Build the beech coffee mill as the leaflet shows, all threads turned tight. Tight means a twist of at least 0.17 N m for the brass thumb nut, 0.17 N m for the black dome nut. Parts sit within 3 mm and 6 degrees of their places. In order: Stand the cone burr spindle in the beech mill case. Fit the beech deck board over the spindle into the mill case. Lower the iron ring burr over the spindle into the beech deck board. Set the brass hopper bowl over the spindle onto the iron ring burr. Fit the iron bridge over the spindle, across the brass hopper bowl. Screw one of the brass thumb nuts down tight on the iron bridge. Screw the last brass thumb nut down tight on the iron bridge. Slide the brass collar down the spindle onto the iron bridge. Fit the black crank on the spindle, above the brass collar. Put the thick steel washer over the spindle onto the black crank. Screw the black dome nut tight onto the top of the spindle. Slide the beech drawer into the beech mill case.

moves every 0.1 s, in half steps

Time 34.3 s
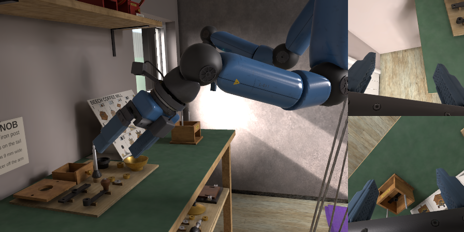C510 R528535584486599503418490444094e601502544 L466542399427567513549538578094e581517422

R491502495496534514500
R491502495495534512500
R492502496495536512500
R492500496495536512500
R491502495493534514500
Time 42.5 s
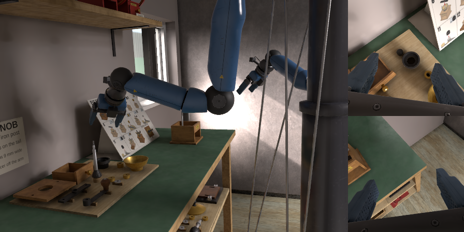C510 R587546652453571553575500566094e636529548 L428554534457572554588520543078e531532495

L483490395511474478460
L486498401512476480500
L490520431510480484500
L494540464508484488500
L497530487503490495500
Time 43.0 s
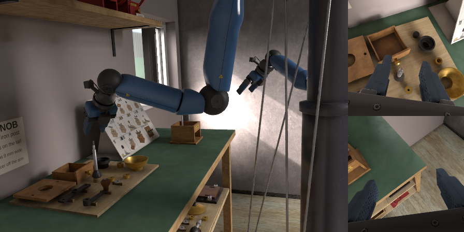C510 R587546652453571553575500566094e636529548 L425557513458574553579500562039e527532492

L500510497
hold
hold
hold
hold
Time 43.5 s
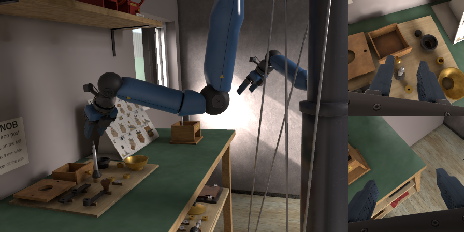C510 R587546652453571553575500566094e636529548 L425558512458574552578500563038e527532492

hold
L495520504500500497500
L491538508
L492546506
L495546504
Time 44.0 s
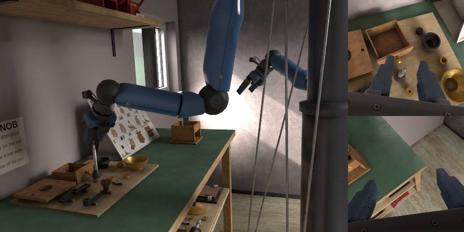C510 R587546652453571553575500566094e636529548 L423565513459575552578499563038e526532492

L500546500
L502542499
L502534499
L500524500
L500512500
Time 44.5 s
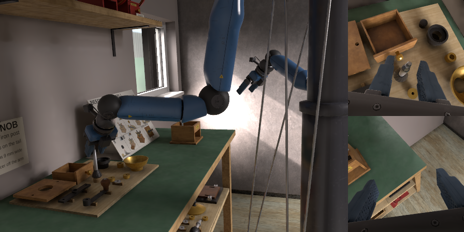C510 R587546652453571553575500566094e636529548 L423576513459574552578499563038e527532493

L500504500
hold
L502498499500500500461
hold
L500500500
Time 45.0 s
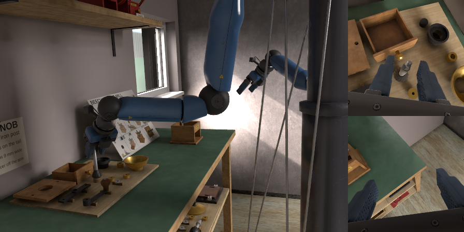C510 R587546652453571553575500566094e636529548 L423576513459574552578499563038e527532493

hold
hold
hold
hold
hold
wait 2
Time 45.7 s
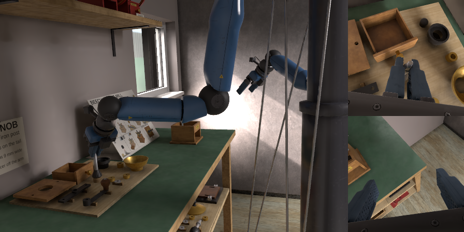C510 R587546652453571553575500566094e636529548 L423576513458574552578499563011e527532493

L500474500
L500448500
L502436506500502500500
L506432516500504500500
L513434544500510500500
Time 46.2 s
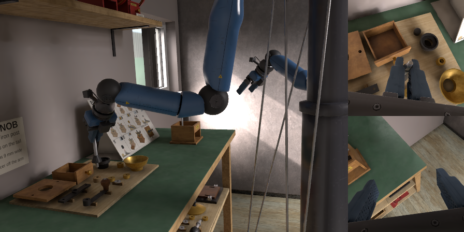C510 R587546652453571553575500566094e636529548 L424562516460575553579499561011e526532493

L521440573501516502500
L527450589501518502500
L529456595500518500500
L529460598500518500500
L529462598501520502500
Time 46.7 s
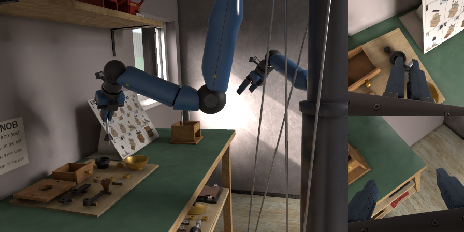C510 R587546652453571553575500566094e636529548 L432549542469575558588500547011e525531496

L532464598503520500500
L534466599502518499500
L537468596500518500500
L539468595500518500500
L543470594502518499500
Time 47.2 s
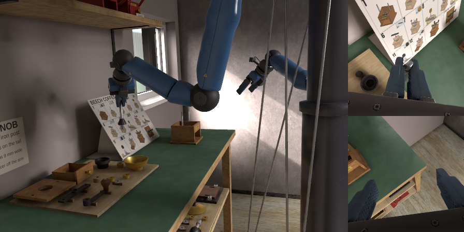C510 R587546652453571553575500566094e636529548 L442541569480575563595500531011e521530502

L546472594503518500500
L549474592501518502500
L554474591500518500500
L557478588500518500500
L558480587500518500500
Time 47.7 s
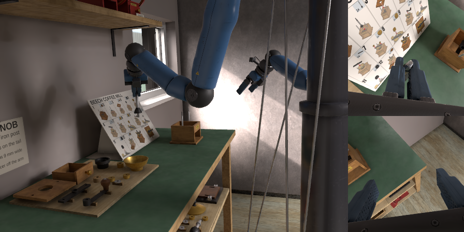C510 R587546652453571553575500566094e636529548 L457535594491575565599500514011e517528511

L564482584502518499500
L567482582502518499500
L570484579501518502500
L575488576501518502500
L578492573502520499500
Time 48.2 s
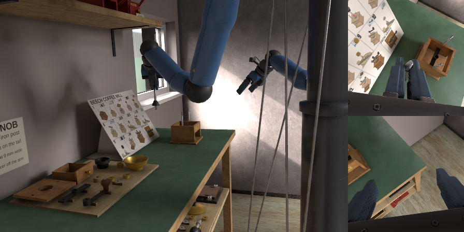C510 R587546652453571553575500566094e636529548 L476531617502575566600500497011e518526521

L581494570502520499500
L583496566500518500500
L586504564500518500500
L584516561500518500500
L580532556500518500500
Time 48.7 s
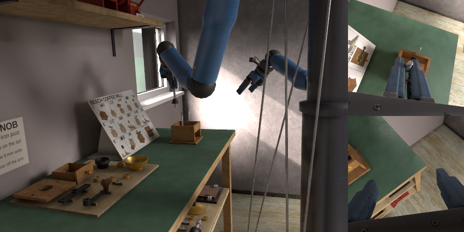C510 R587546652453571553575500566094e636529548 L499533635514575565598500479011e522523531

L567554546502518499500
L551572533502516499500
L528572518500514500500
L511558507500510500500
L502530499
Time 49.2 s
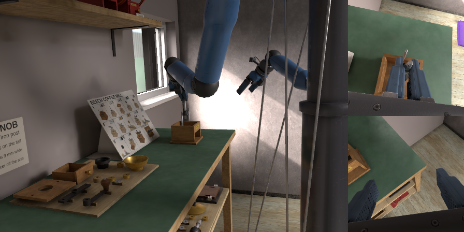C510 R587546652453571553575500566094e636529548 L509550642523575562594499467011e525523532

L499508496500502500500
R502498499
hold
L500498500
hold
L502500499503500500500
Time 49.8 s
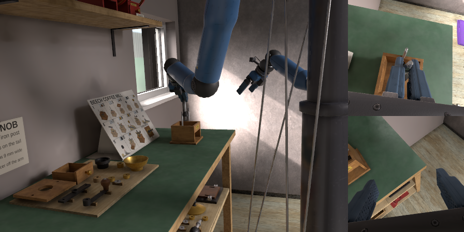C510 R587546652453571553575500566094e636529548 L509551642523575562594499466011e525523532

L502500496
L502510496503500500500
L500528497
L500538497
L500532500
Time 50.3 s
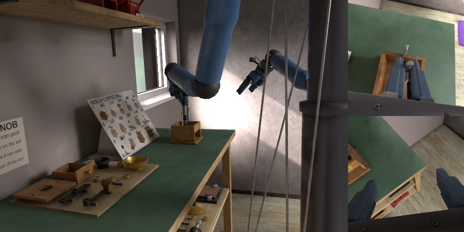C510 R587546652453571553575500566094e636529548 L510556641523574564594500466011e525524530

L500524500
L502520499
L500520497
L499522498
L500516500
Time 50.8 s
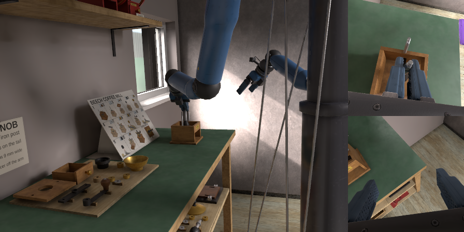C510 R587546652453571553575500566094e636529548 L510563641523574564594500466011e526524529

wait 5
L500498497
hold
hold
L500500500500500500519
hold
hold
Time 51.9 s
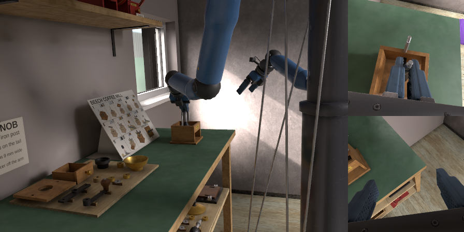C510 R587546652453571553575500566094e636529548 L510564641523574564594500466011e526524529

hold
hold
hold
hold
hold
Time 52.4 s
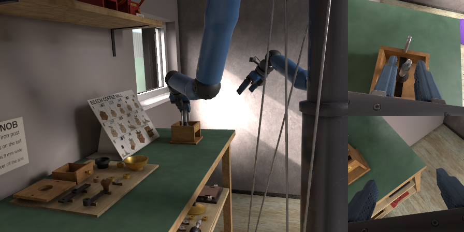C510 R587546652453571553575500566094e636529548 L510564641523574564594500466030e526524529

L493476479
L485456460
L473452442500494500500
L461456431499488498529
L448474421499482498500
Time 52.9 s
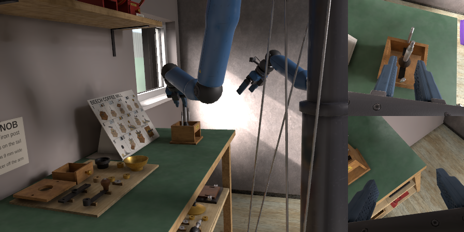C510 R587546652453571553575500566094e636529548 L504554629520574564596500470030e526527521

L434492417500478500500
L429506413500476500500
L427512415500474500500
L429514416500474500500
L429514416500474500500
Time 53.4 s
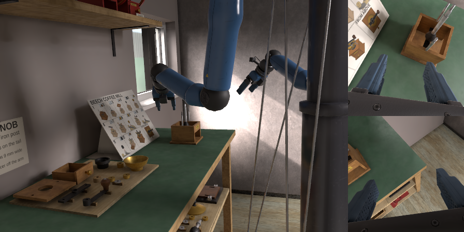C510 R587546652453571553575500566094e636529548 L485555606505573568600499493059e530531506

L427516415498474501500
L427516415498476501500
L426516416500476500500
L426518416500474500500
L427516415498474501500
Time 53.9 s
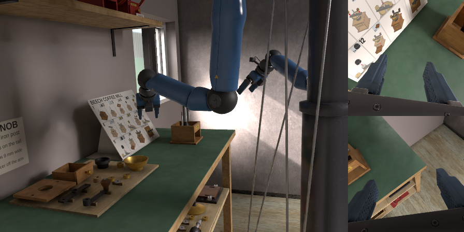C510 R587546652453571553575500566094e636529548 L465559583489573567599499517059e535532498

L427516415498474501500
L427516415498474501500
L427516415498476501500
L427516415500476500500
L426516413499474498500
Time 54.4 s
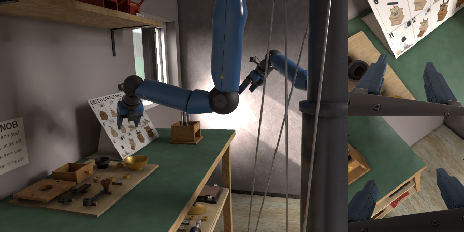C510 R587546652453571553575500566094e636529548 L445564559474574562592499539059e535532496

L426516413497474500500
L426516413498474501500
L427516415498474501500
L429514413498474501500
L428514412500474500500
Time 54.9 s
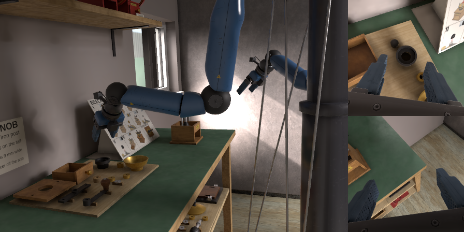C510 R587546652453571553575500566094e636529548 L425568535460574554580500560059e528532495

L428516412500476500500
L428516412498476501500
L429514413497474500500
L429514413499474498500
L430516412500474500500
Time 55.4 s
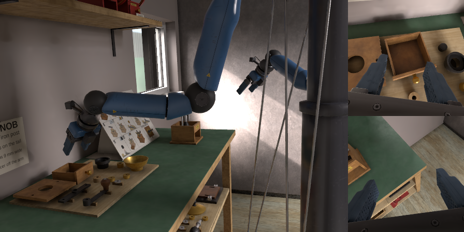C510 R587546652453571553575500566094e636529548 L405572511449574543564499577059e515529492

L430518412498474501500
L432520414498474501500
L433526415498474501500
L437532420499476498500
L452538438499480498500
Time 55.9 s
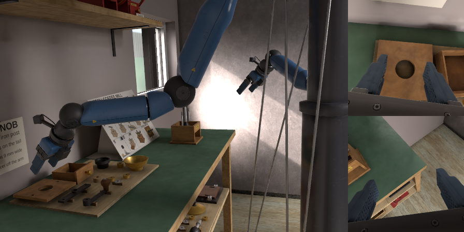C510 R587546652453571553575500566094e636529548 L386579487440575530544499590059e498522486

L470540460498484501500
L488526482
hold
L501500502
hold
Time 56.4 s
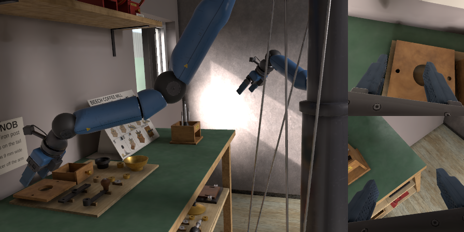C510 R587546652453571553575500566094e636529548 L382585482438574525537500593059e494519484

L498502501
L494516502500498500500
L490534503
L491540502500498500500
L494538502
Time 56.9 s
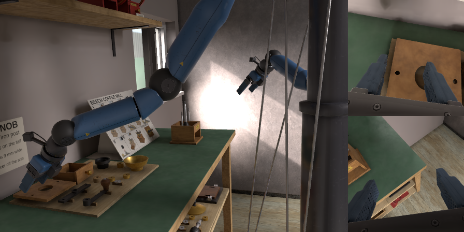C510 R587546652453571553575500566094e636529548 L380591482438574524536500593059e489517484

L498532501
L500522500
L502510499
hold
hold
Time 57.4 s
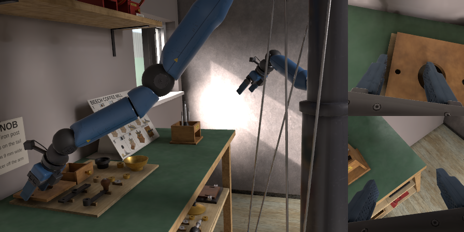C510 R587546652453571553575500566094e636529548 L380596482438574524536500593059e485514483

L500500500500500500460
L500500500500500500460
L500498500500500500460
L500498500500500500460
L500500500500500500490
L500500500500500500490
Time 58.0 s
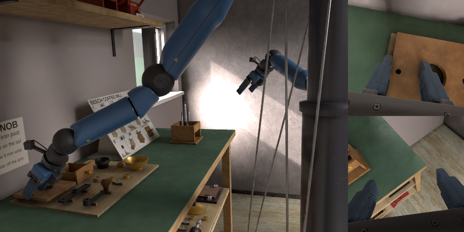C510 R587546652453571553575500566094e636529548 L380596482438574524536500593044e485514483

L500500500500500500490
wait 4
L497478500497504503500
L493458498492508506500
L489448496485512513500
L486446496478518518500
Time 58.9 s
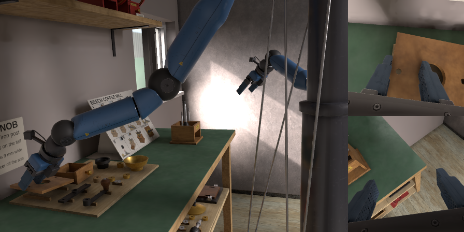C510 R587546652453571553575500566094e636529548 L378588482434572522542511590044e490517484

L487446497477522519500
L487446497476522517500
L490448498476520517500
L493448501474520516500
L495450504474520516500
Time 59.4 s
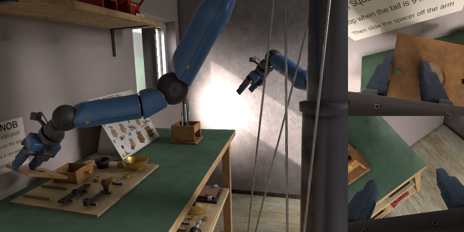C510 R587546652453571553575500566094e636529548 L375573482427566519555539574044e495521485

L495450504474520516500
L499452506473520514500
L501450507473520514500
L505454509473520514500
L507456512472520513500
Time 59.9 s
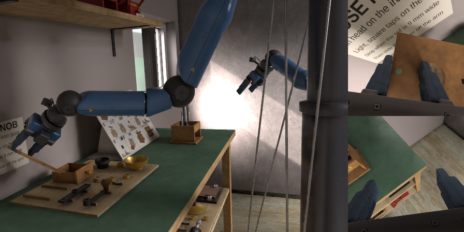C510 R587546652453571553575500566094e636529548 L376560484422560517560564548044e500523487

L508458516472520513500
L512460518472520513500
L514462520470520511500
L517466520469520510500
L519470523471520509500
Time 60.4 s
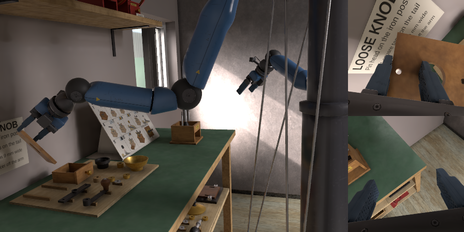C510 R587546652453571553575500566094e636529548 L380550489419556516559580516044e505526490

L522472526471522509500
L523476528471522509500
L526480528471520509500
L527482530472520507500
L530484530471522506500
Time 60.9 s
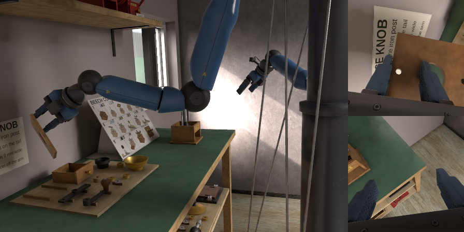C510 R587546652453571553575500566094e636529548 L387544497418555517552583481044e512528492

L529486533471522506500
L529490533471522506500
L531490531470522504500
L532492533470522504500
L532492533471522506500
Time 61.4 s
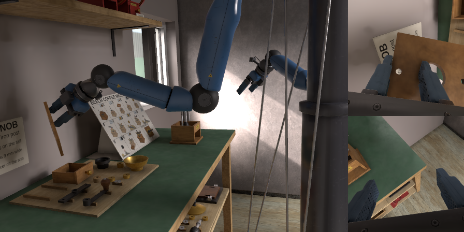C510 R587546652453571553575500566094e636529548 L395542506419556518540575448044e519530494

L532492533471522506500
L532492533473522504500
L532494533471522503500
L534494535470524504500
L534494535471524506500
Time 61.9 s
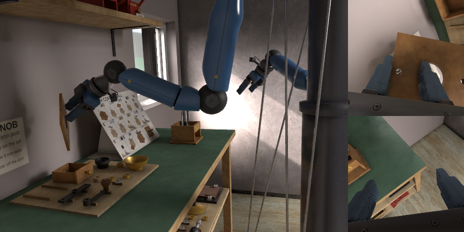C510 R587546652453571553575500566094e636529548 L405540515421558520523558422044e526531496

L534494535473524504500
L534496535473524504500
L534496535473524504500
L534496535473524504500
L534498535473524504500
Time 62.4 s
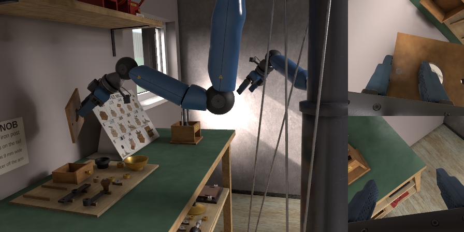C510 R587546652453571553575500566094e636529548 L414539525423560522500535406044e532532496

L534498535473524504500
L535498533473526504500
L536498535474526506500
L535498536475526505500
L535498536474526503500
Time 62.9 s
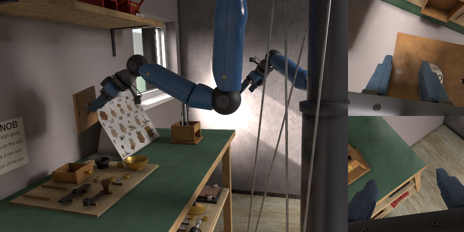C510 R587546652453571553575500566094e636529548 L424539535426562525476510404044e537532495

L534500535473526504500
L534500535474526506500
L535500533475526505500
L536500535475526505500
L536502535477528506500
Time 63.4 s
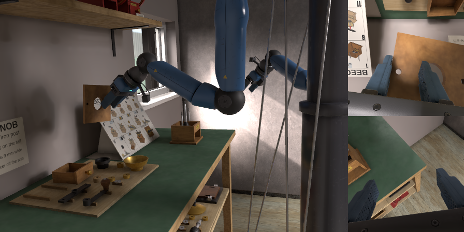C510 R587546652453571553575500566094e636529548 L433539545429565527452485413044e539533494

L536502535477528506500
L535500533475528508500
L535502533475528508500
L535502533477528506500
L535502533477526506500
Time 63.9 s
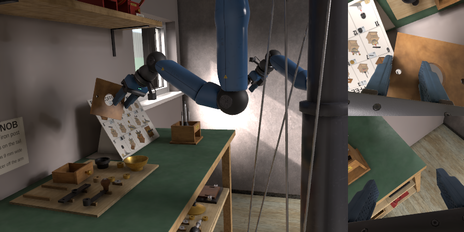C510 R587546652453571553575500566094e636529548 L443540554433567531433463435044e542533493

L535502533477528506500
L534502535477528506500
L535502533478528508500
L534502532478528508500
L534504532478528508500
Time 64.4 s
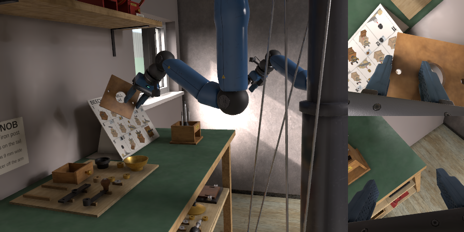C510 R587546652453571553575500566094e636529548 L453541563436570533423447465044e542533492

L534502532476528509500
L535502530476528509500
L534504532478528508500
L533504530478528508500
L533504530479528509500
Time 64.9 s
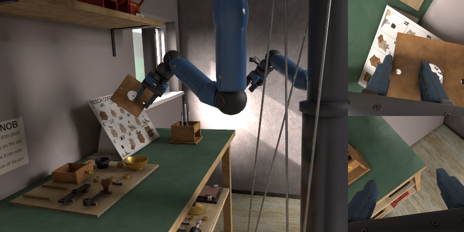C510 R587546652453571553575500566094e636529548 L462542572439572534423436499044e541533493

L534504529478528511500
L534504529476528509500
L533504527478528508500
L531504529479528509500
L530504527478528511500
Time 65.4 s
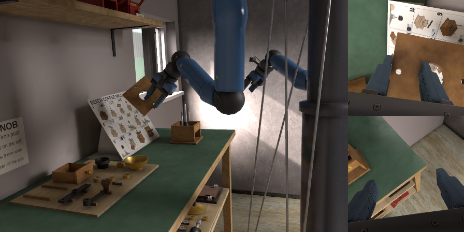C510 R587546652453571553575500566094e636529548 L471544580442574534434433534044e539533495

L532506526478528511500
L532506526478528511500
L530504527478528511500
L530504527478526511500
L532506526478526511500
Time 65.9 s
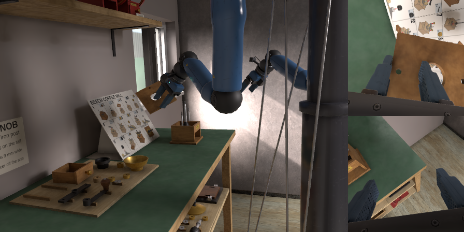C510 R587546652453571553575500566094e636529548 L480546587443575532454438563044e538532498

L532504526478528511500
L529502526478528511500
L527504524478526511500
L527504524479526512500
L529502526479526512500
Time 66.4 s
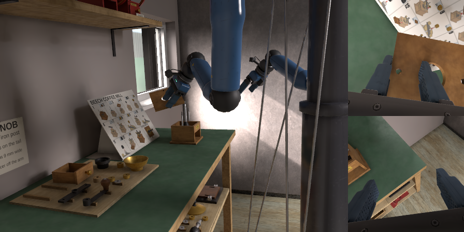C510 R587546652453571553575500566094e636529548 L488547594443576531480450584044e537532503

L526500522478524511500
L516500513487514506500
hold
L502500499500500500500
hold
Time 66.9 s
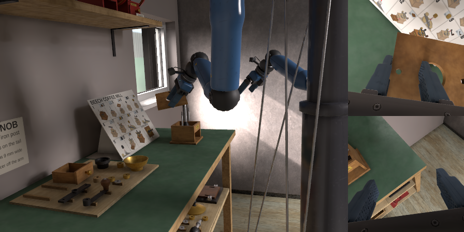C510 R587546652453571553575500566094e636529548 L491547597442576529489458590044e537532506

L501498502498502501500
L512498511489512506500
L522500521480520511500
L526498525478524511500
L526498525476526512500
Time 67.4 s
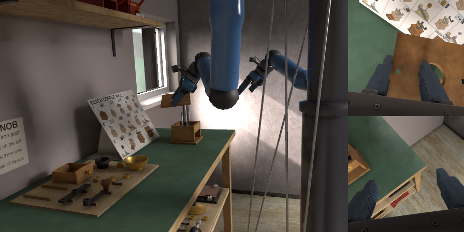C510 R587546652453571553575500566094e636529548 L495547601441576527506471596044e538531510

L527498524476526512500
L527496524476524512500
L525494524476524512500
L523492522478522511500
L518494519484516508500
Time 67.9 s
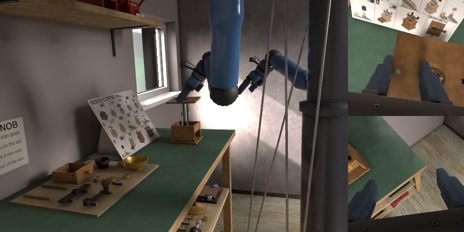C510 R587546652453571553575500566094e636529548 L502546608438575523530495595044e539529518

L512496511489512506500
L507496505495506504500
hold
L499500498500500500500
hold
